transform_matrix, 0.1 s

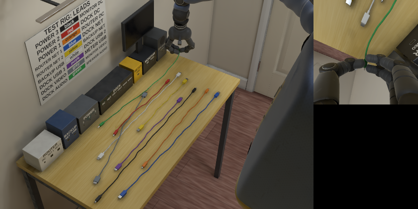R 836 -713 75, 10 -18 -98, 90 44 1, 1, tips 0 -14 159, 15 8 160, -15 11 161. Base. Camera -13 810 1370, 39 -61 -69, -84 -55 0
matrix: -0.430 0.897 0.101 0.836 0.878 0.442 -0.184 -0.713 -0.209 0.009 -0.978 0.075; gripper: 0.001; thumb: 0.000 -0.014 0.159; index: 0.015 0.008 0.160; middle: -0.015 0.011 0.161
base: 0.000 0.000 0.000

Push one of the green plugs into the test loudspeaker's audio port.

matrix: -0.563 0.817 0.128 0.838 0.800 0.577 -0.165 -0.711 -0.208 0.009 -0.978 0.084; gripper: 0.000; thumb: 0.000 -0.007 0.155; index: 0.015 0.004 0.157; middle: -0.015 0.004 0.157
